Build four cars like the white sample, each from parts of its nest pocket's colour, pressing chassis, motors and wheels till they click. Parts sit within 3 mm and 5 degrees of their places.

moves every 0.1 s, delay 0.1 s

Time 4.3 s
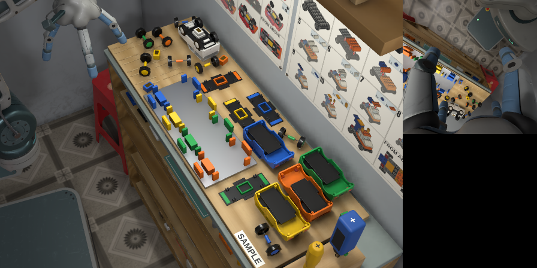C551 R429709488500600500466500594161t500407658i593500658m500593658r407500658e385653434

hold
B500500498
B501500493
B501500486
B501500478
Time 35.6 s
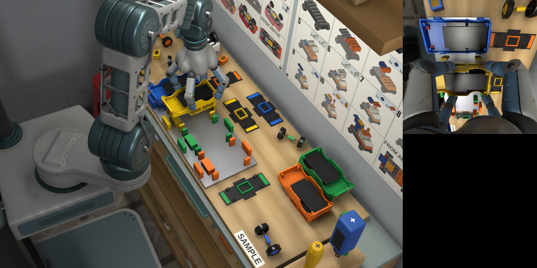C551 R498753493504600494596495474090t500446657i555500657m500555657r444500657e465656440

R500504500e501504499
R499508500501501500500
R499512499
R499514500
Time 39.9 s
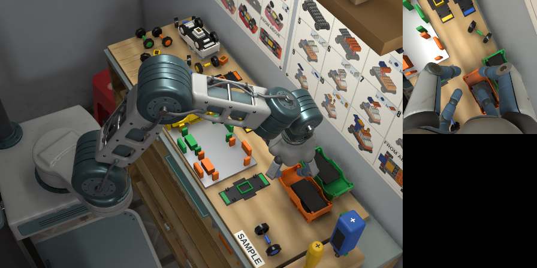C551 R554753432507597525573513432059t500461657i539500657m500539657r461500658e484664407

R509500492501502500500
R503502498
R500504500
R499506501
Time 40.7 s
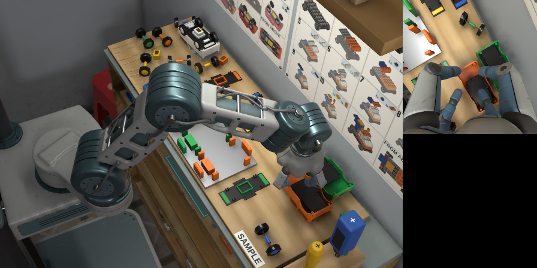C551 R558756429507596526571513431059t500461657i539500657m500539657r461500658e488666405

hold
hold
R500502501
R500505501501500500500
R500509501
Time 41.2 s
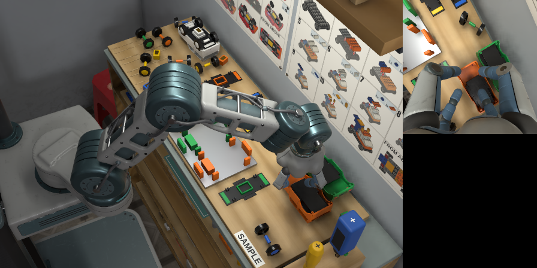C551 R558756429507596526571514431059t500461657i539500657m500539657r461500658e488666405

R500512500
R499512500
R500510500
R499508500
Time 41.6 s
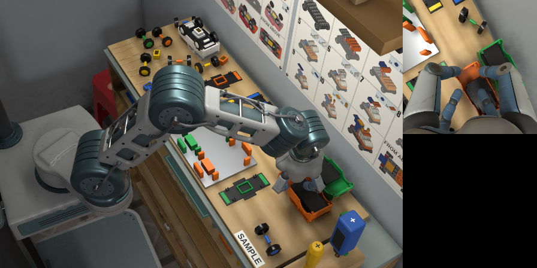C551 R558760429508596527571514431058t500461657i539500657m500538657r461500658e489668405

R499508501m500503501
R497508500m500504502
R495507498m500505503
R491507495m500506503
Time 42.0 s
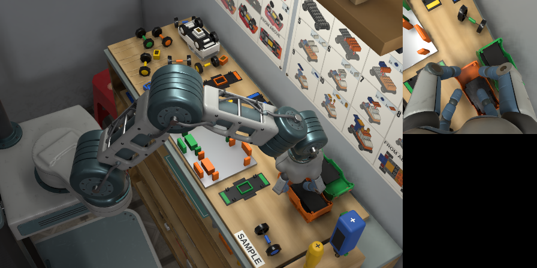C551 R558761429509596526571512431056t500461657i539500657m500536655r461500658e489667405

R489507492m500507503
R490507492m500509504
R493507493m500510504
R495506496m500511504
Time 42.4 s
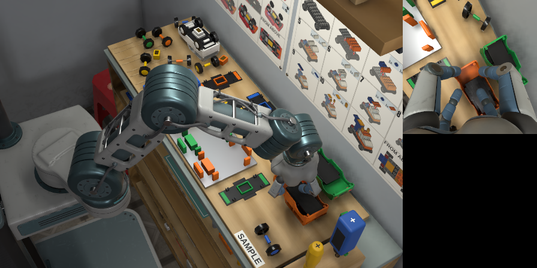C551 R555761426510596526572512431055t500461657i539500657m500535656r461500658e487666404

R496504497m500512504
R497500498m500513504
R498496498m500513504
R500491499m500512503
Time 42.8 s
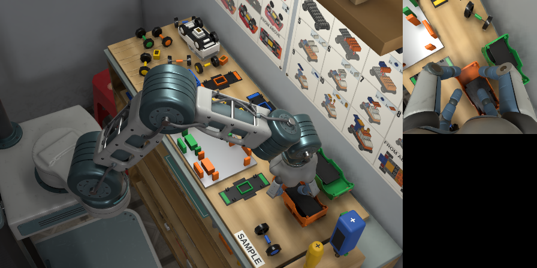C551 R554760426508596526571513431059t500461657i539500657m500539658r461500658e486666403

R500487500
R500489501m500497499
R500494500m500492498
hold
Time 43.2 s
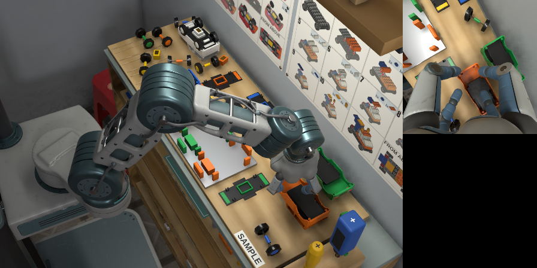C551 R554756426508596527571514431067t500461657i539500657m500546660r461500658e485665403

Rm500495498
hold
hold
R501497500e499502498
R501495499499499500500t500494500i507500500m500506500r494500500e499502498
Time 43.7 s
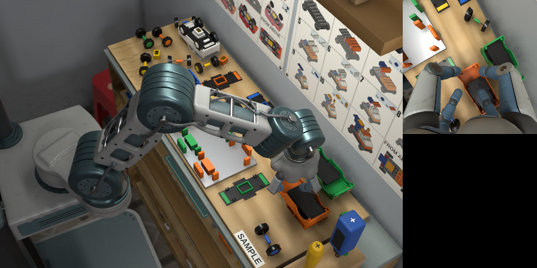C551 R554756425507596527571514431060t500461657i539500657m500540657r461500658e485665403

R503493495497495500500t500482500i518500500m500518500r482500500
R506493492495492499500t500476500i524500500m500524500r476500500
R510495489493488499500i519500500
R512498486491484499500
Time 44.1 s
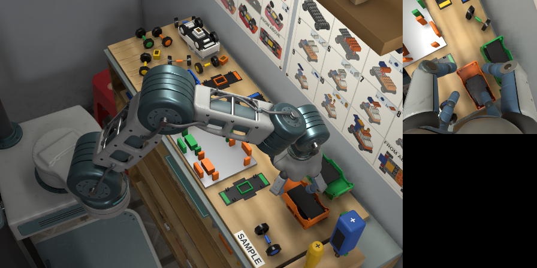C551 R556753424506597524575511435090t500445657i553500658m500554658r447500658e485666403

R514500484489481500500
R515501484488480500500
R514500484489482500500
R512500486491484501500
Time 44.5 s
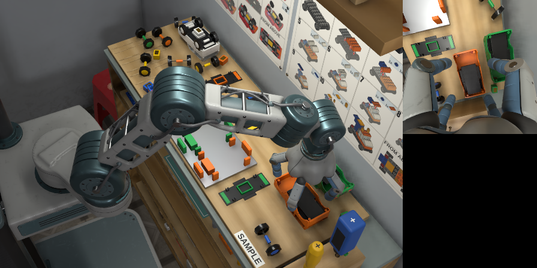C551 R561753417502599510590503456109t500436657i564500658m500564657r436500658e491669406

R509503490493489501500
R505507495495493501500
R502510497497496500500
R501511499
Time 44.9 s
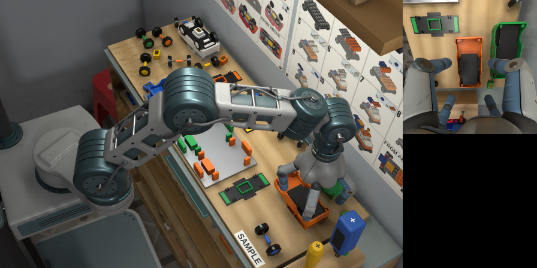C551 R565754412500600501596501472110t500436657i564500658m500564657r436500658e495672408

R501509500
R500505500
hold
hold
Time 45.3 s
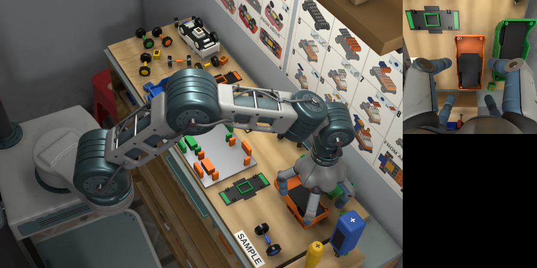C551 R565758411500600500596500474110t500436657i564500658m500564657r436500658e496673409

hold
R500505500
R500509500
R500514500
R500516500
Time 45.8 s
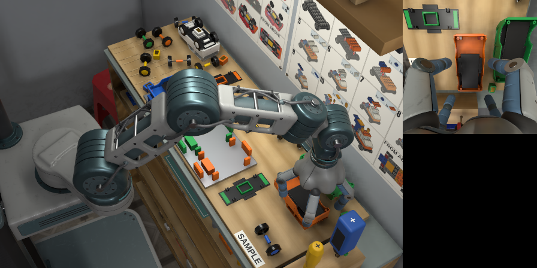C551 R565760411500600500596500473110t500436657i564500658m500564657r436500658e496674409

R500513500
R500508500
hold
hold
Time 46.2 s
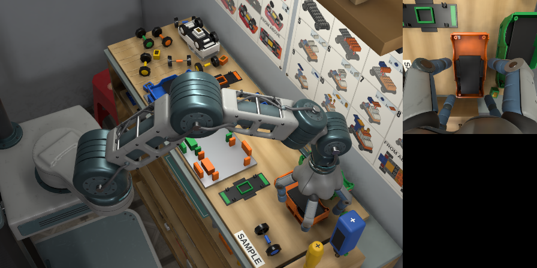C551 R565765411500600500596500473110t500436657i564500658m500564657r436500658e498675409

Rt500506500i494500500m500494500r505500500
R500500500t500512500i488500500m500488500r511500500
Rt500507500i494500500m500494500r506500500
Rt500509500i486500499m500486499r514500499
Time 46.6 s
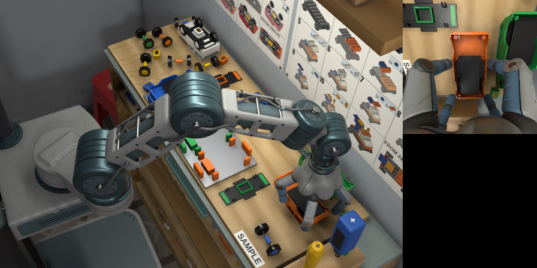C551 R565765411500600500596500473099t500441657i559500658m500560657r440500658e498675409

Rt500522496i466500492m500466492r534500492
Rt500535490i447500481m500447481r552500481
Rt500536488i445500478m500446478r554500478
Rt500535489i447500478m500447479r552500479
Rt500532491i449500481m500449481r549500481
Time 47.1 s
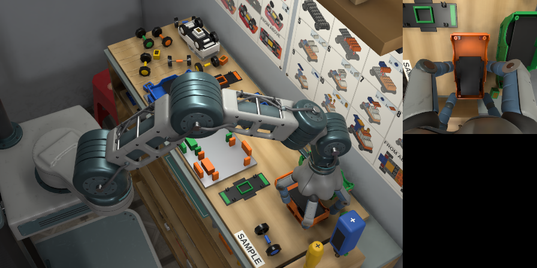C551 R565765411500600500596500473091t500446656i555500657m500555657r445500657e498675409

Rt500530492i452500482m500452482r547500483
Rt500529492i453500483m500453483r546500484
Rt500529493i454500484m500454484r545500485
Rt500528493m500455485r544500485
hold
R499497500
R498492501500499500500
R495481505500495500500
R491471509500490500500
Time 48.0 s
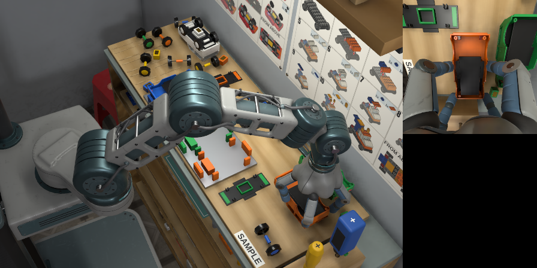C551 R565763412500600500597500475091t500446656i555500657m500555657r445500657e497674409

R483469517500482500500e479486502
R475474523500475500500
R468484529500468501500
R464493534500464501500
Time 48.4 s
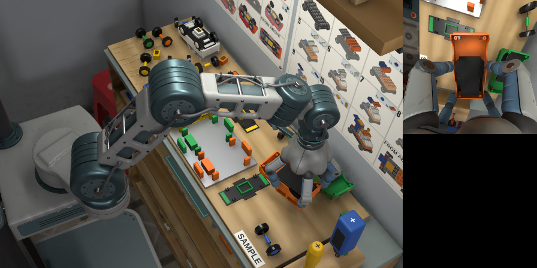C551 R556751419501600500600499504091t500446656i555500657m500555657r445500657e489668410

R463498536500462501500
R462499535500462501500
R463500535501462501500
R463500535501462501500
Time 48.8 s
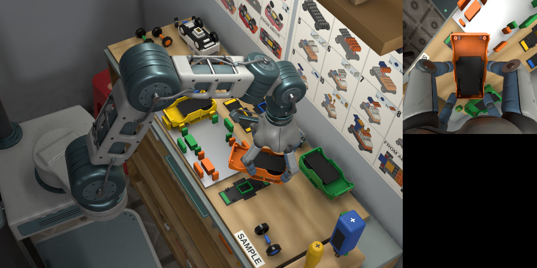C551 R541750434500600500582500557091t500446656i555500657m500555657r445500657e477662413

R464499534500463500500
R466499532500466500500
R472500527500472501500
R479501520500479501500
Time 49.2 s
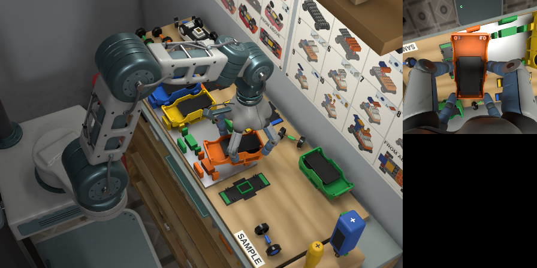C551 R526750448501600500543500590091t500446656i555500657m500555657r445500657e468658415

R488503512500487501500
R494505506500494501500
R498507502
R499506500
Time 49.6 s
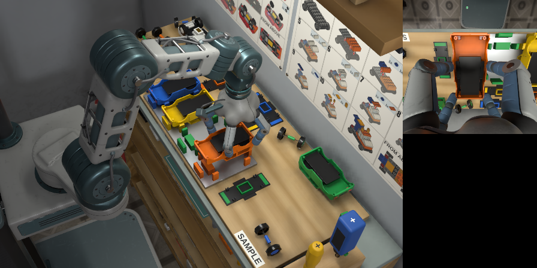C551 R521752453500600500527500596091t500446656i555500657m500555657r445500657e466657417

R500504499
Rm501455484
Rm501455484
Rm501455484
Rm501455484
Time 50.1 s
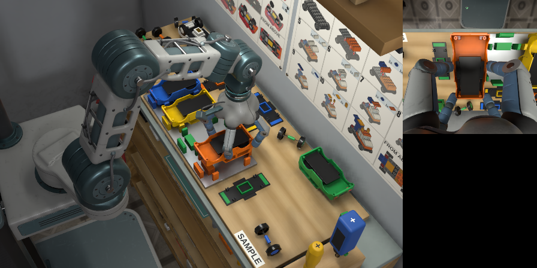C551 R521753453500600500527500596091t500446656i555500657m500555657r445500657e466658417

R500503500501499499500m501455484
R499507499502499499500m501455484
R499511499502500499500m502455484
R500514500m502455484
R500515500m502455484
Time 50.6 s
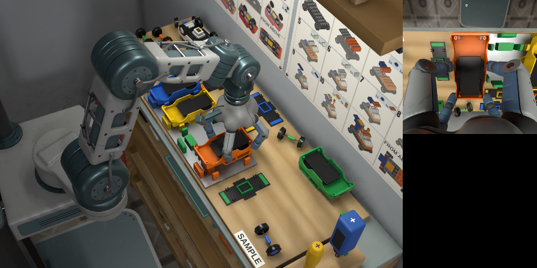C551 R521756453501600502526498596091t500446656i555500657m500555657r445500657e466658417

R499514500m502455484e504505502
R500510500m502455484e503506501
R500507500m502455484
R500504500m502455484
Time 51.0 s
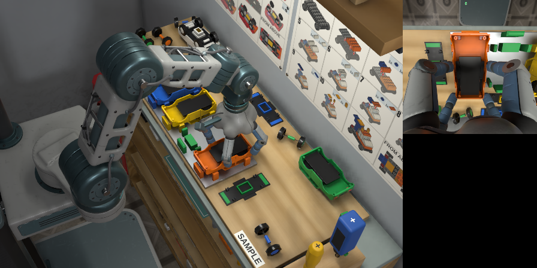C551 R521762453501600502526498596091t500446656i555500657m500555657r445500657e468660418

R500503500m502455484
Rm502455484
Rm502455484
Rm502455484
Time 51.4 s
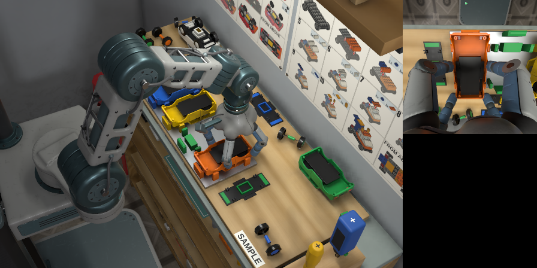C551 R521763453501600502526498596091t500446656i555500657m500555657r445500657e469660418

Rm502455484
Rt500522496i465500491m502465491r534500491
Rt500507499i488500498m501488498r512500498
Rt500499500i501500500m500501500r499500500
Rt500497500i503500500m500503500r497500500
R499500500t500496500i504500500m500504500r496500500
Rt500492501i507500500m500507500r493500500
R500500500t500492501i507500500m500507500r493500500
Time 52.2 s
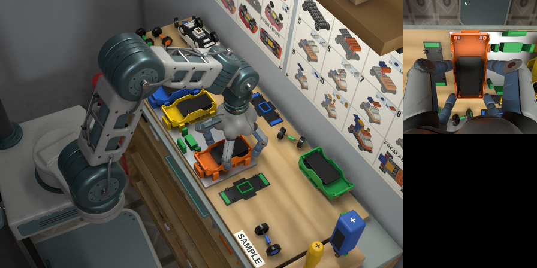C551 R521763453501600502526498596098t500442656i559500657m500559657r442500657e469660418

Rt500496501i504500500m500504500r495500500
Ri501500500m500501500r499500500
Rt500502500i499500500m500499500
R500499500
R500495500t500501500
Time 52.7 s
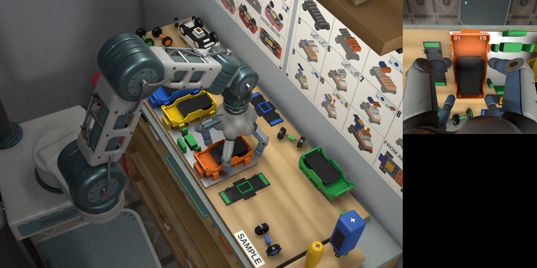C551 R521763453501600502526498596109t500436658i564500657m500564657r436500657e468660418

R500490500
R502482499
R505475498499500500500t500506500i494500500m500494500r506500500
R514478494498500499500t500512500i488500500m500488500r512500500
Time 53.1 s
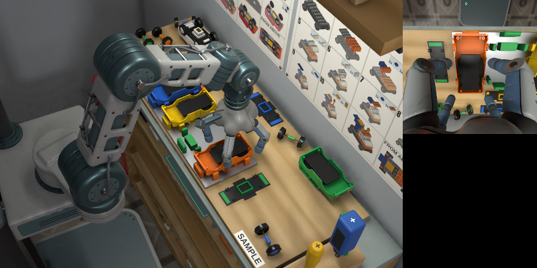C551 R521757452501600502526498596108t500437658i564500657m500564657r436500657e467659417

R524486490497500498500t500512500i488500500m500488500r512500500
R536494485495500498500t500512500i488500500m500488500r512500500
R546498481493500497500t500512500i488500500m500488500r512500500
R551501478493500497500t500511500i488500500m500488500r512500500
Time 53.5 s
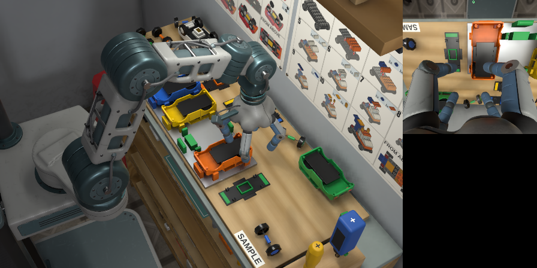C551 R533752447504600497526502596080t500452658i550500657m500550657r450500657e470660418

R553501477493500496500t500505499i492500499m500492499r508500499
R553501477492500495500t500517495i474500492m500474492r526500492
R553500478492500495500t500505498i493500498m500493498r507500498
R552500478492500496500t500514496i480500493m500479493r521500493
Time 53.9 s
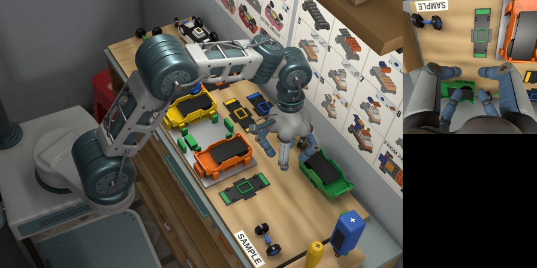C551 R556752437508599487526511596046t500467655i531500654m500531654r469500654e484665423

R548501479493501496500t500492503i510500504m500510504r490500504
R538501484494501496500i511500504m500511504r489500504
R527500488495500497500
R516500493
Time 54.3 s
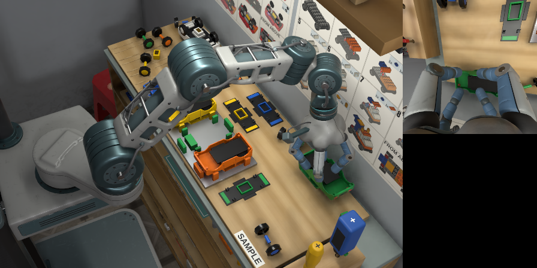C551 R574752429512597479528517594054t500462657i536500657m500535657r465500657e498673430

R508501497498500498500
R503503499
R500506501
R500507501
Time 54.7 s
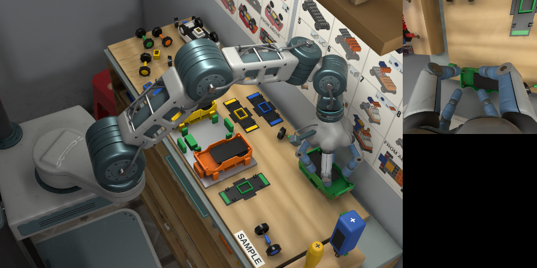C551 R577753428514596476528519594059t500461658i539500657m500539657r461500657e501675432

R500506500
hold
hold
R500500500
